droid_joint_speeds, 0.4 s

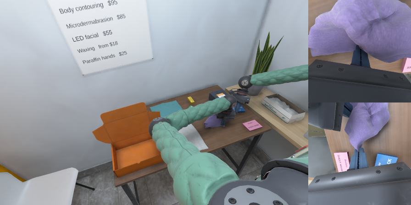R joints 71 68 -98 104 101 -66 -56, 623 -405 73, -23 34 -91, 97 -4 -26, 2. L joints 61 1 -93 86 60 -84 55, 606 -284 13, 0 0 -100, -53 -85 -1, 1. Torso joints 811. Base. Camera 100 354 856, 74 -22 -64, -38 -92 -12

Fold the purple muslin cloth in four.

[0.02, 0.02, 0.01, 0.05, -0.04, -0.01, 0.04, 0.95, 0.05, 0.04, 0.01, 0.08, 0.06, -0.02, -0.19, 1.00, 0.000, 0.000, 0.000, 0.000]
